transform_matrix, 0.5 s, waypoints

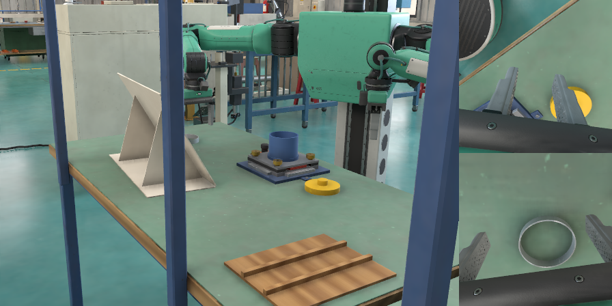R 424 -397 855, 1 0 -100, 93 -37 1, 110. L 439 238 919, -1 -1 -100, 93 37 -1, 40. Base. Camera 1799 713 1262, -79 -55 -28, -58 82 1
right matrix: 0.373 0.928 0.007 0.424 0.928 -0.373 0.004 -0.397 0.007 0.005 -1.000 0.855; gripper: 0.110
left matrix: -0.367 0.930 -0.007 0.439 0.930 0.367 -0.011 0.238 -0.008 -0.010 -1.000 0.919; gripper: 0.040
base: 0.000 0.000 0.000

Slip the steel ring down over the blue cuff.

right matrix: 0.373 0.928 0.006 0.415 0.928 -0.373 -0.001 -0.451 0.001 0.005 -1.000 0.846
left matrix: -0.367 0.930 -0.007 0.439 0.930 0.367 -0.011 0.238 -0.008 -0.011 -1.000 0.919
